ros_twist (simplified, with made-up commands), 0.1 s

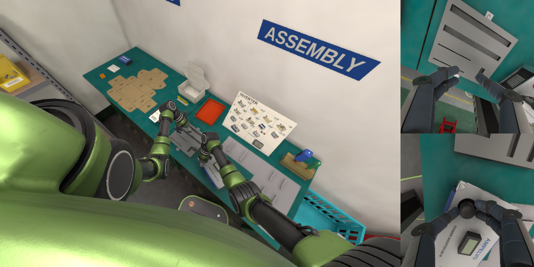R 405 111 86, 12 0 -99, 99 -9 12, 27, tips 0 -22 144, 12 22 145, -12 22 146. L 517 307 149, 0 -1 -100, 5 -100 1, 30, tips 0 24 146, 12 -23 146, -12 -23 146. Base. Camera 95 26 1015, 45 17 -87, 36 -93 0

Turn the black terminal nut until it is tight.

right_twist: {linear: {x: 0.004, y: 0.003, z: -0.010}, angular: {x: 0.09, y: 0.00, z: 2.10}}
right_gripper: {position: 0.027}
right_thumb: {thumb_x: 0.000, thumb_y: 0.000, thumb_z: 0.000}
right_index: {index_x: 0.000, index_y: 0.000, index_z: 0.000}
right_middle: {middle_x: 0.000, middle_y: 0.000, middle_z: 0.000}
left_twist: {linear: {x: 0.000, y: 0.000, z: 0.000}, angular: {x: 0.00, y: 0.00, z: 0.00}}
left_gripper: {position: 0.030}
left_thumb: {thumb_x: 0.000, thumb_y: 0.000, thumb_z: 0.000}
left_index: {index_x: 0.000, index_y: 0.000, index_z: 0.000}
left_middle: {middle_x: 0.000, middle_y: 0.000, middle_z: 0.000}
cmd_vel: {linear: {x: 0.000, y: 0.000}, angular: {z: 0.00}}
